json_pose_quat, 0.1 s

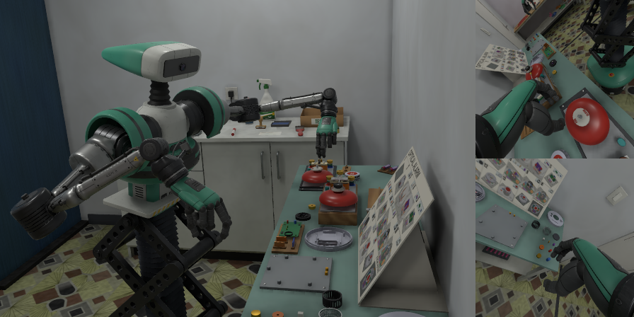R 430 -363 193, 0 0 -100, 100 9 0, 49, tips 15 14 124, 24 79 125, 6 79 125, -10 40 66, -21 39 60. L 386 527 134, -1 0 -100, -18 98 1, 39, tips 15 -19 124, 24 -73 125, 6 -74 125, -10 -40 66, -21 -39 59. Base. Camera 995 -1192 648, -48 83 -28, 88 48 -7
{"right": {"position": [0.430, -0.363, 0.193], "rotation": [0.000, 0.675, 0.738, 0.001], "gripper": 0.049, "thumb": [0.015, 0.014, 0.124], "index": [0.024, 0.079, 0.125], "middle": [0.006, 0.079, 0.125], "ring": [-0.010, 0.040, 0.066], "little": [-0.021, 0.039, 0.060]}, "left": {"position": [0.386, 0.527, 0.134], "rotation": [0.005, 0.090, -0.996, -0.003], "gripper": 0.039, "thumb": [0.015, -0.019, 0.124], "index": [0.024, -0.073, 0.125], "middle": [0.006, -0.074, 0.125], "ring": [-0.010, -0.040, 0.066], "little": [-0.021, -0.039, 0.059]}, "base": [0.000, 0.000, 0.000]}

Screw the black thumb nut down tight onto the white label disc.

{"right": {"position": [0.430, -0.363, 0.192], "gripper": 0.050, "little": [-0.022, 0.039, 0.059]}, "left": {"position": [0.420, 0.509, 0.139], "rotation": [0.003, 0.178, -0.984, -0.001], "gripper": 0.036, "thumb": [0.016, -0.022, 0.124], "index": [0.024, -0.072, 0.125], "middle": [0.006, -0.072, 0.125], "ring": [-0.011, -0.040, 0.066], "little": [-0.021, -0.038, 0.059]}}
